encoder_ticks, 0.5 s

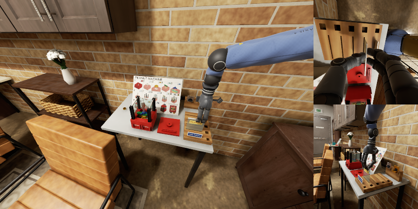R joints 128 41 -127 122 -68 23 -5, 625 -240 114, -8 2 -100, -98 17 8, 0, tips 0 -10 176, 15 10 178, -15 10 178. Torso joints 603. Base. Head 4 37. Camera 136 -8 586, 80 6 -60, 7 -100 -1
3502,2515,604,3432,1277,2309,1990,0,0,-10,176,15,10,178,-15,10,178,603,0,0,2048,2094,2471

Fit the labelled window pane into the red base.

3528,2441,670,3436,1279,2376,2083,0,0,10,166,15,-6,170,-15,-5,171,603,0,0,2048,2094,2471
